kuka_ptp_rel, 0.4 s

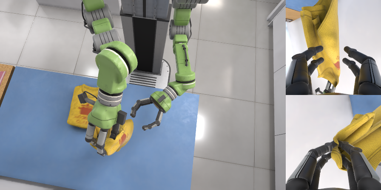R joints -29 38 58 51 20 -132 -100, 668 -5 1387, 73 -12 -67, -62 30 -73, 0, tips 21 4 142, 18 13 149, -18 5 146, -18 -8 148. L joints 9 -32 39 105 83 -64 -131, 535 79 1151, 77 -63 -9, 63 78 0, 53, tips 18 35 146, 18 -35 146, -18 -35 147, -18 34 146. Torso joints 812. Base. Camera 689 124 2000, -30 -6 -95, -17 99 -1

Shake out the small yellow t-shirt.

R: PTP_REL {A1 -0.02, A2 0.13, A3 -0.03, A4 -0.09, A5 -0.04, A6 0.04, A7 -0.01}
R: GRIP(0.2)
L: PTP_REL {A1 -2.88, A2 1.16, A3 0.16, A4 -1.02, A5 -4.42, A6 5.07, A7 1.09}
L: GRIP(53.9)
